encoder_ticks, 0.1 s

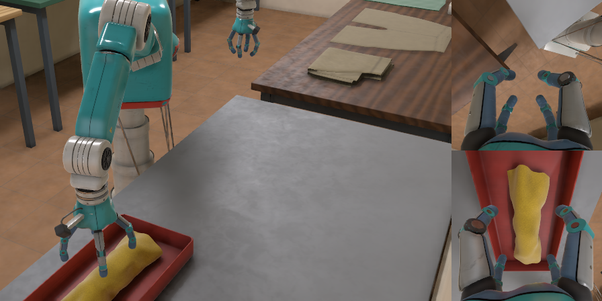R joints 20 125 -124 77 14 49 -30, -89 -772 119, 0 0 -100, -12 99 0, 115, tips 0 -64 123, 65 0 123, 0 64 123, -64 0 123. L joints 77 58 -70 112 -89 88 -51, 419 208 144, -2 0 -100, -51 -86 1, 52, tips 0 32 123, 33 0 123, 0 -33 123, -32 0 123. Torso joints 434. Base. Camera -24 -1663 849, 18 85 -50, 98 -19 2
2279,3469,632,2924,2209,2600,1706,115,0,-64,123,65,0,123,0,64,123,-64,0,123,2926,2710,1256,3327,1033,3054,1472,52,0,32,123,33,0,123,0,-33,123,-32,0,123,434,0,0,2048

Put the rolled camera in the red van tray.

2295,3432,544,2787,2273,2720,1670,115,0,-64,123,64,0,123,0,64,123,-64,0,123,2926,2710,1256,3326,1033,3054,1471,52,0,33,123,33,0,123,0,-32,123,-32,0,123,434,0,0,2048
